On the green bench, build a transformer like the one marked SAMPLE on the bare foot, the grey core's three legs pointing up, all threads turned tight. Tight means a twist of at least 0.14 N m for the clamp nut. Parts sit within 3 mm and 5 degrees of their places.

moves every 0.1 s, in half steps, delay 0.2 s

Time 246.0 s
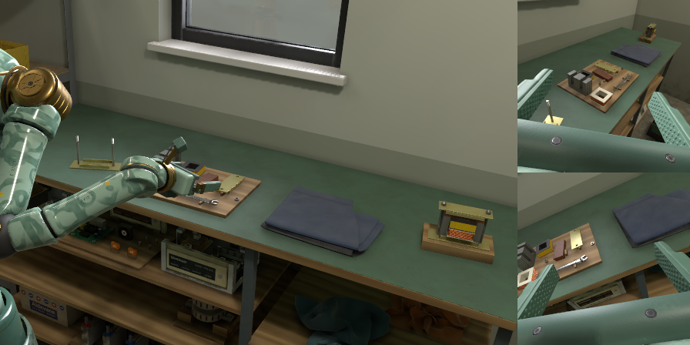C524 R471635556548533582584510447110e383641485 L349614636597518519516515403110e224606629

hold
B502499500
B507497498
B515494497
B521492495
B526490494
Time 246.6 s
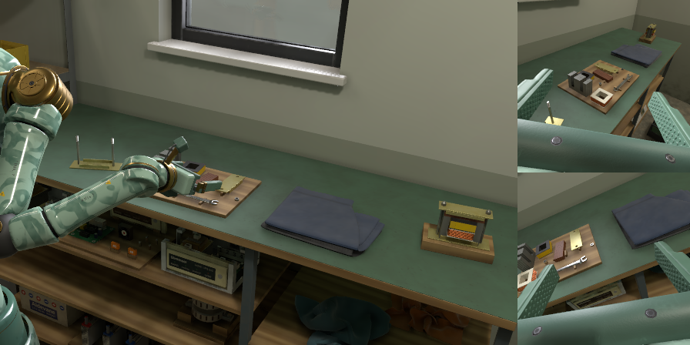C524 R472635557548532581584510446110e384641487 L351614639597517519516516403110e226606632

B530488493
B532487493
B531487493
B529488494
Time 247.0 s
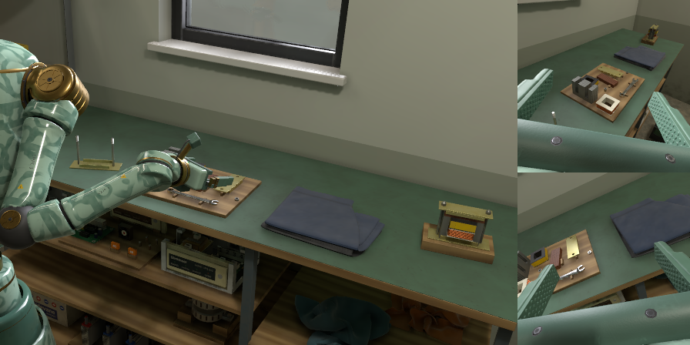C524 R480635566550533580583510445110e390641497 L360614649597518517514515402110e235606645

B525490495
B519492496
B512495497
hold
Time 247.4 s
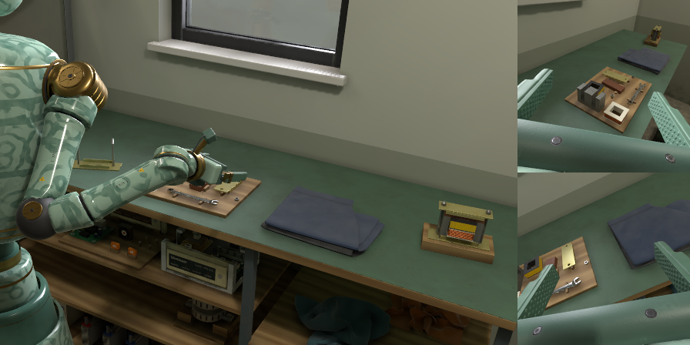C524 R487635573551533580582510443110e396641505 L369615659597518515513515402110e243606655

R497498497 L497498497
hold
hold
hold
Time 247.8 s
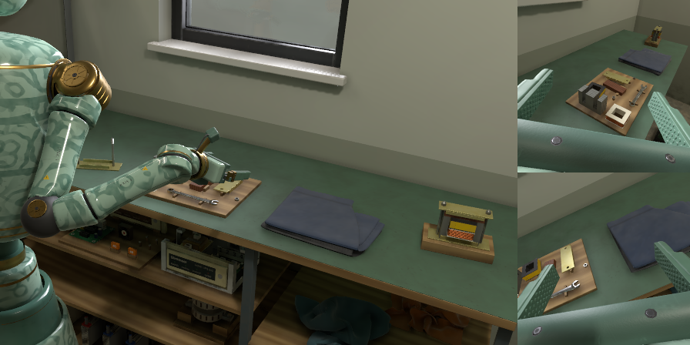C524 R488635574551533579582510443110e397641506 L369614659597517515512515402110e244606657

hold
hold
L500476500
L500452500
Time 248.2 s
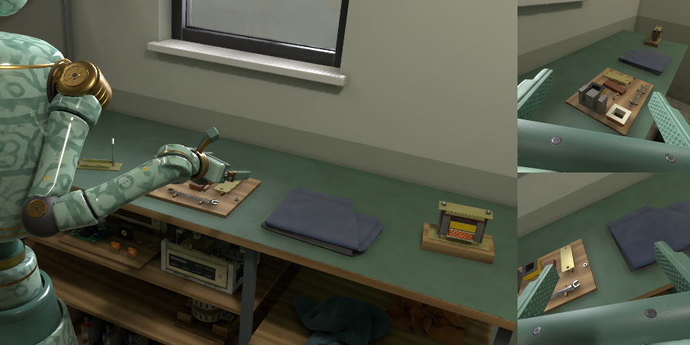C524 R488635574551533579582510443110e397641506 L369614659597518515512515402110e244606657

L500428500
L500416500
L500406500
L500406500
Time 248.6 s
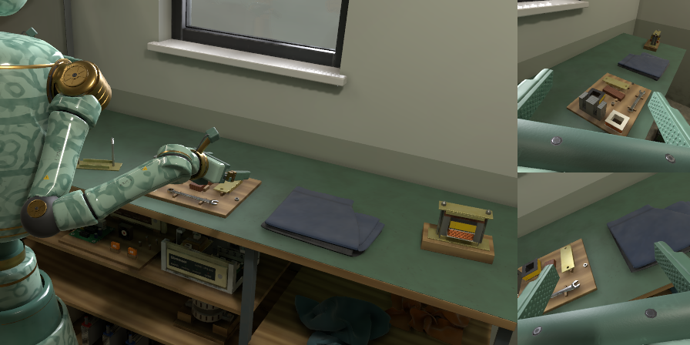C524 R488635574551533579582510443110e397641506 L369601659597518515512515402110e244595659

L500410500
L500418500
L500436500
L500456500e499474493
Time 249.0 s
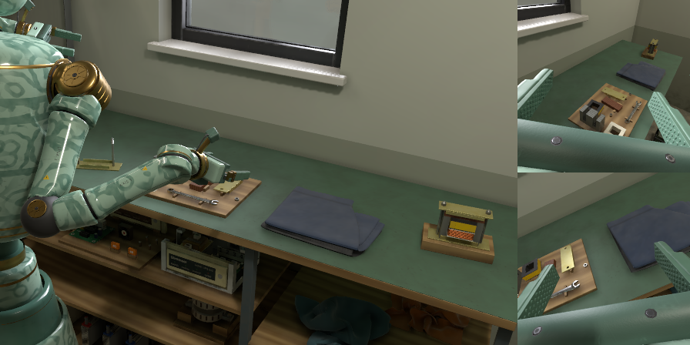C524 R488635574551533579582510443110e397641506 L369583660597518515512515402110e244577658

L500478500e502492499
hold
hold
hold
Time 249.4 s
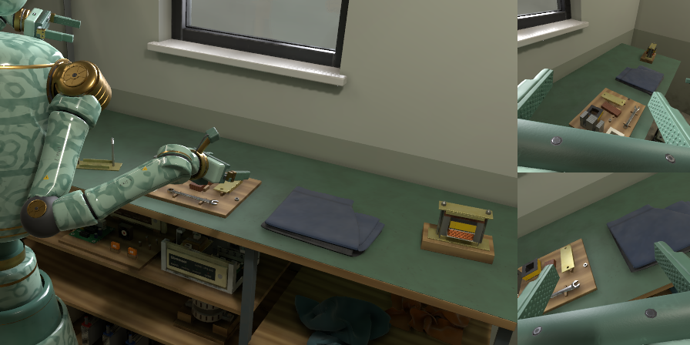C524 R488635574551533579582510443110e397641506 L369577659597518515512515402110e244573657

hold
R501498507503498503500
R501496520509496508500
R499494534517494515500
R498490548524492520500e529510507
R497486559527490527500e540510508
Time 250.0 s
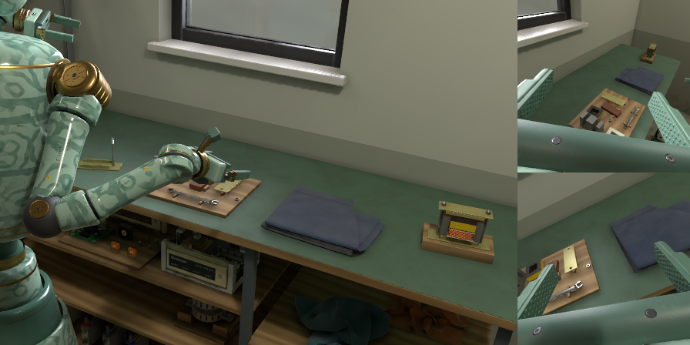C524 R488635576549532581582514445110e398642507 L369577659597518515512515402110e244573657

R494480572532486533500e550512514
R492474582536482541500e559514519
R486470591536478548500e569514524
R480464599536474553500e575514529
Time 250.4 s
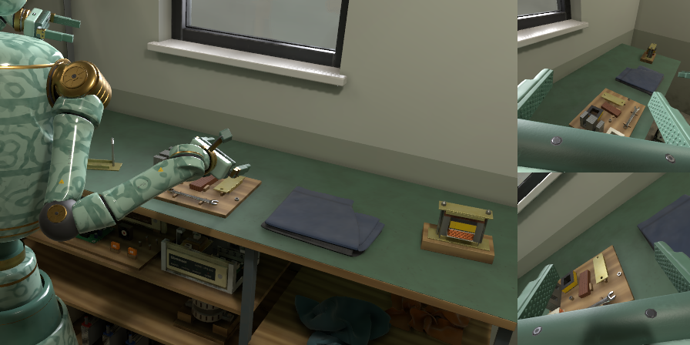C524 R487632590535521591580544459110e410645510 L369577659597518515512516402110e244573657

R474456604535468562500e581510537
R465450609531462570500e591506545
R451448617525456575500e595502557
R439452624515450578500
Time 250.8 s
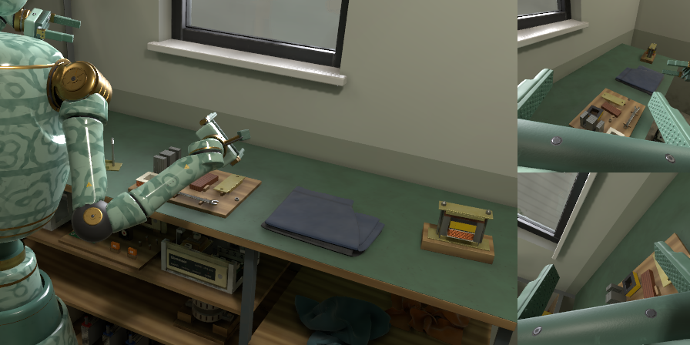C524 R483625609513507599562577487110e423647516 L369577659597518515512515402110e244573657

R425462623505446570500
R413476615499446555500e571502587
R401492603493450539500e552508592
R390502597492454522500e537510593
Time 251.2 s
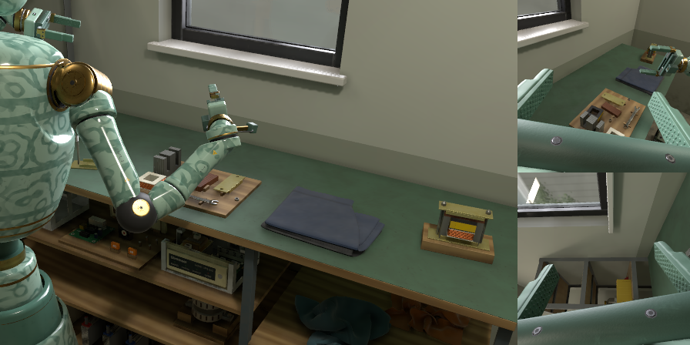C524 R469615638472490596506599512110e446648535 L370577659597518515512515402110e244573657

R380508590492454509500e530508597
R371508582492454499500e525502601
R366508573489454493500e522496603
R363508562490454488500e522486603
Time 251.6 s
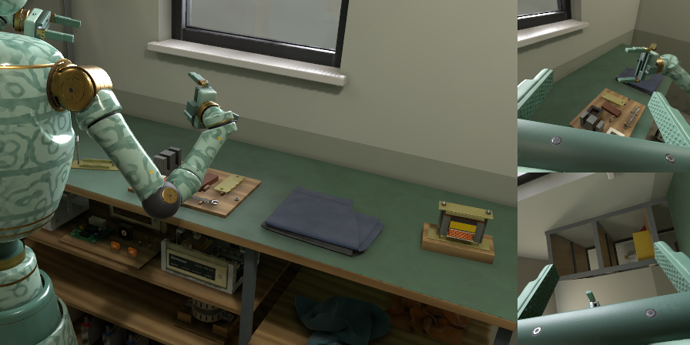C524 R448614656446488583488599507110e451649550 L369577659597518515512515402110e244573657

R363510550488454482500e521476602
R368514537488456476500
R378520527486458470500
R391528519485462466500e521450589
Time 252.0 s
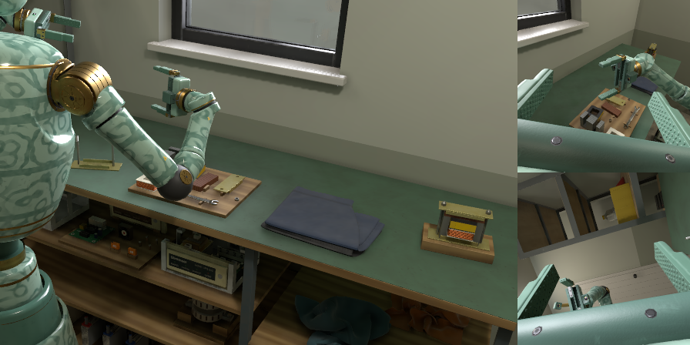C524 R415616671418501557497600495110e456645577 L369577660597518515512516402110e244573657

R406534512484466461500e518442583
R424540505484468459500e518436576
R446546500486474454500e515432570
R468552498487478452500e515430560
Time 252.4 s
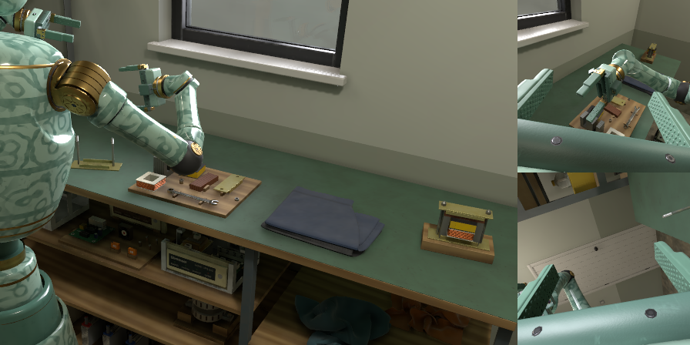C524 R393622675409528531525596487110e460634595 L369577660597518515512515402110e244573657

R487552497485482450500e513426554
R509550498485488450500e511424545
R528546500485494450500e509424536
R544542500487498452500e508426529
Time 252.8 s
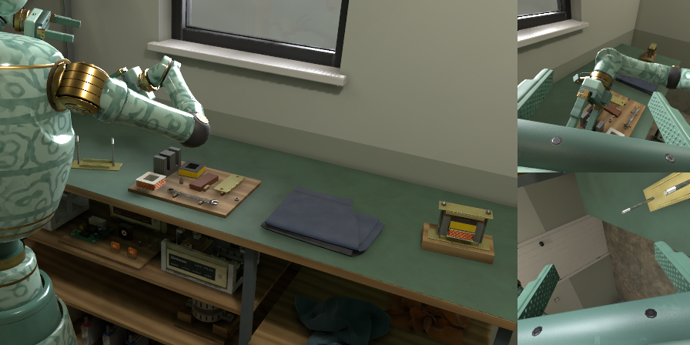C524 R386632674419556514554582485110e462622604 L369577660597518515512515402110e244573657

R557536503488500453500e509428524
R568530504491504454500e507430518
R575522504490506456500e506434511
R578512501491508461500e503438510
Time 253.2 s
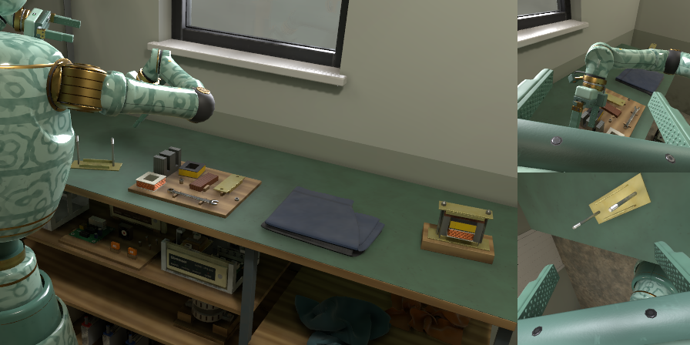C524 R394642675443582505580556480110e464607610 L369577659597518515512515402110e244574657

R578506501493510462500e504444505
R578502501495510465500e504448499
R574498499496510470500e501454502
R567494497496510473500e502460499
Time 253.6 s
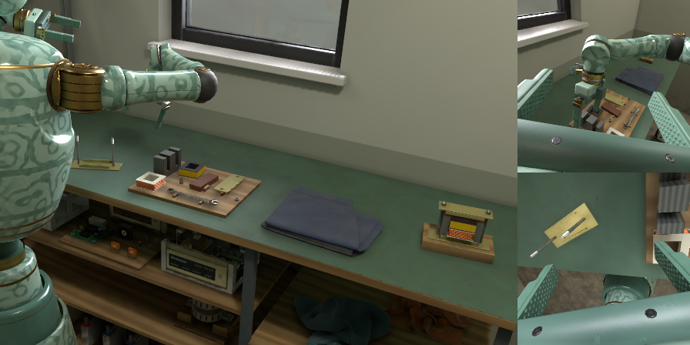C524 R411646676471596503592529472110e465594612 L369577659597518515512515402110e244573657

R559492496497510477500e502464496
R552490497498508481500
R542492497497506484500
R532494498498506488500
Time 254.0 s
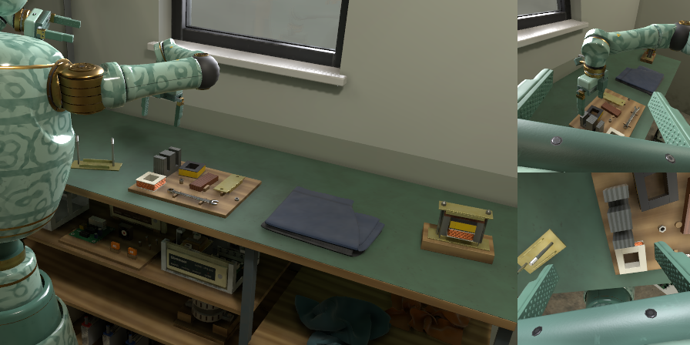C524 R425646676491600501593509465110e466585611 L369577660597518515512515402110e244573657

R520494499499504493500
R512496498499502496500
hold
hold
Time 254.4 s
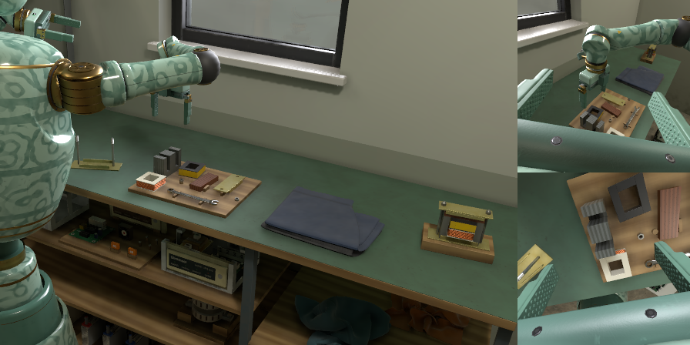C524 R433644676500600500592501461110e466582610 L369577660597518515512515402110e244573657

hold
R499520498500500500460
R499542498500500500460e498514504
R500562497500500500471
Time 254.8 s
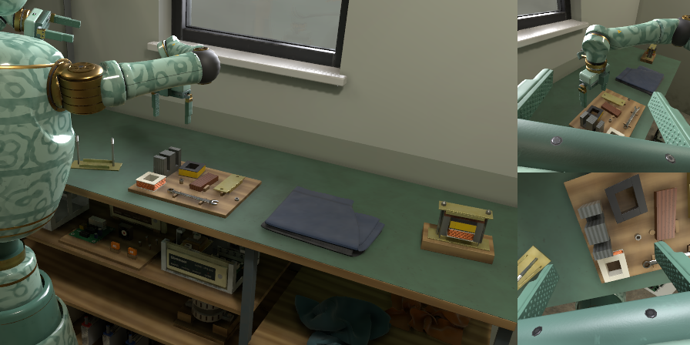C524 R433645676500600500592500460105e466582610 L369577659597518515512515402110e244573657

R502572499
R502576499
R500568500
R499552498
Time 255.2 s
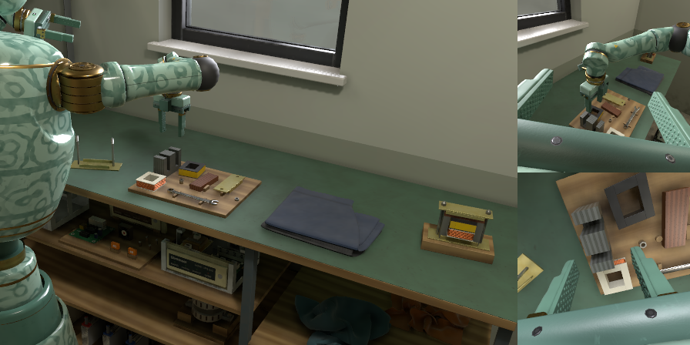C524 R433661676500600500592500460060e466590612 L369577659597518515512515402110e244573657

R499534498
R502516499
hold
hold
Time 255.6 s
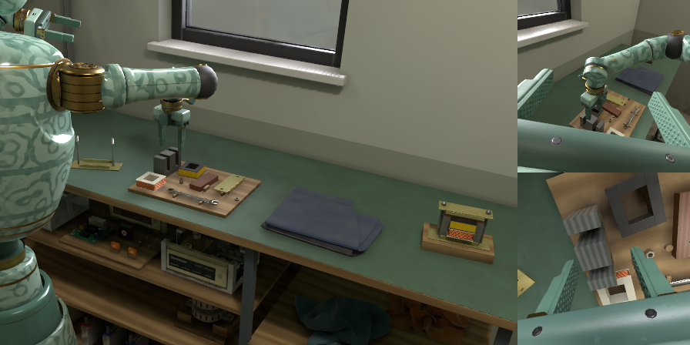C524 R433669676500600500592500460060e465594612 L369577659597518515512515402110e244573657

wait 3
R490508500500498500496
R483516504500496500500
R481516505498494501500
R484512503
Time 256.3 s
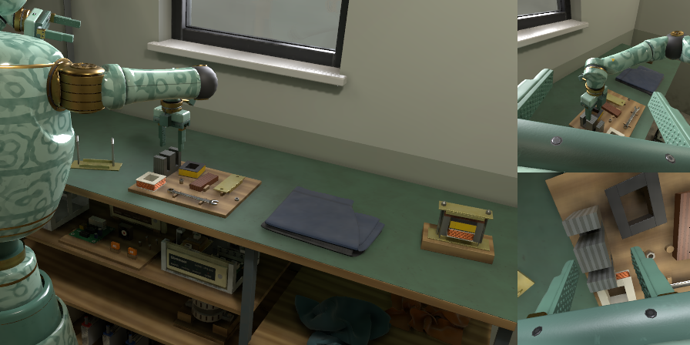C524 R432670676500600500592501461056e464595613 L369577659597518515512515402110e244573657

R492508499
hold
hold
hold
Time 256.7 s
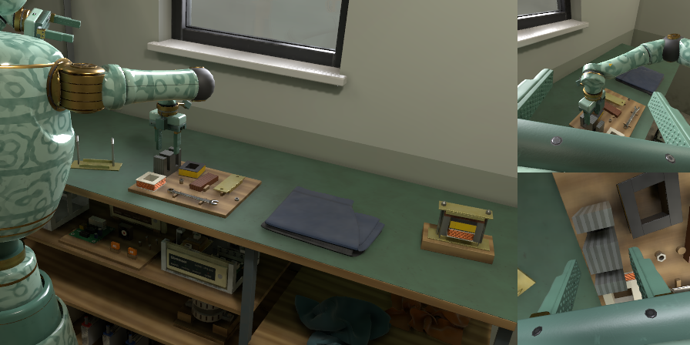C524 R429673677499600499593501463056e463596614 L369577660597518515512515402110e244573657

R500518500
R500540500
R500554497
R500554497
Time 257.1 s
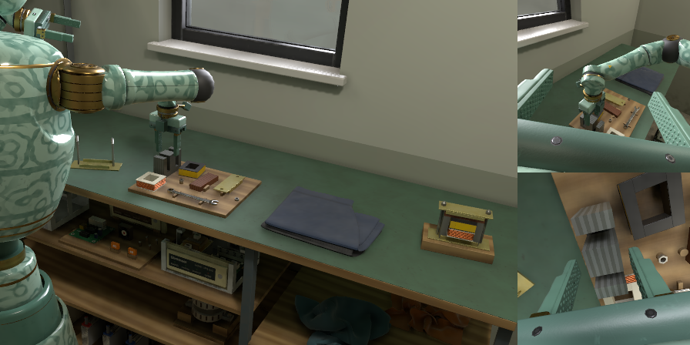C524 R429677677499600499593501463056e462599615 L369577659597518515512515402110e244573657

R502546499502500499500
R500534500
R500518500
R499506498
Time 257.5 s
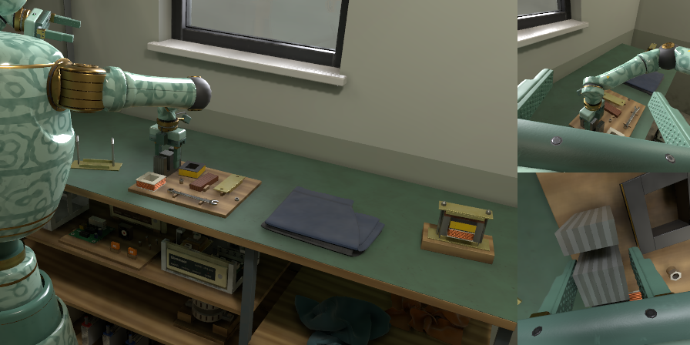C524 R429687677499600500593501463056e460604616 L369577659597518515512515402110e244573657

hold
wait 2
R500498500499500498460
R500498500499500498460
R500500500500500500460
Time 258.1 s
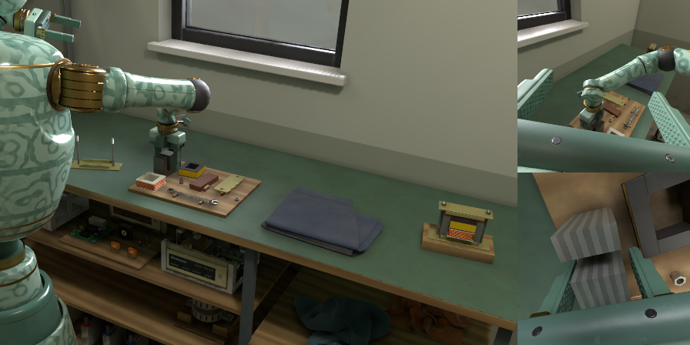C524 R429688677499600500593501463056e460604616 L369577659597518515512515402110e244573657

R502500499500500500490
R502500499500500500490
R502500499499500498490
hold
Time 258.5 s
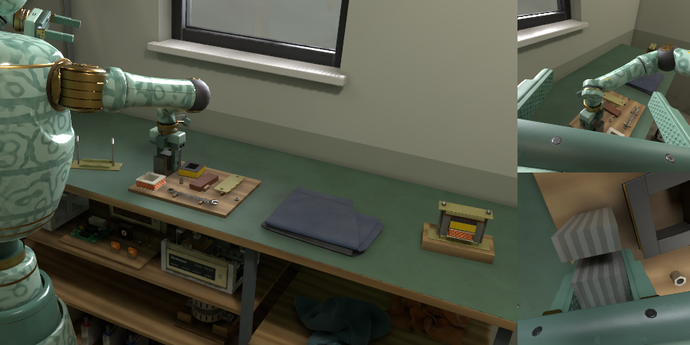C524 R429688677499600500593501463040e460605615 L369577659597518515512515402110e244573657

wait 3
R500496500500500497500
R500492500
R500484500
R500474500
